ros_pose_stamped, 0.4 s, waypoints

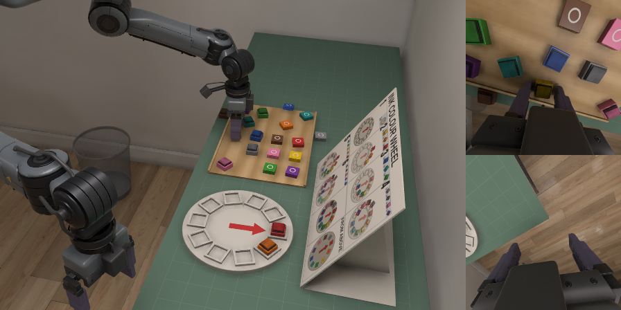R 349 -259 957, 0 0 -100, 0 -100 0, 94. L 184 421 826, 0 0 -100, 48 -88 0, 46. Base. Camera 790 -589 1641, -41 68 -61, 85 53 2
right_pose: {position: {x: 0.3489, y: -0.2585, z: 0.9569}, orientation: {x: -1.000, y: 0.000, z: 0.000, w: 0.000}}
right_gripper: {position: 0.0940}
left_pose: {position: {x: 0.1844, y: 0.4213, z: 0.8260}, orientation: {x: 0.969, y: 0.249, z: 0.000, w: 0.001}}
left_gripper: {position: 0.0458}
base: {forward: 0.0000, left: 0.0000, turn_left: 0.000}

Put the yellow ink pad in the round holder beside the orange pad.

left_pose: {position: {x: 0.1846, y: 0.4212, z: 0.8260}, orientation: {x: 0.969, y: 0.249, z: 0.001, w: 0.001}}
left_gripper: {position: 0.0198}
base: {forward: 0.0001, left: -0.0001, turn_left: 0.000}
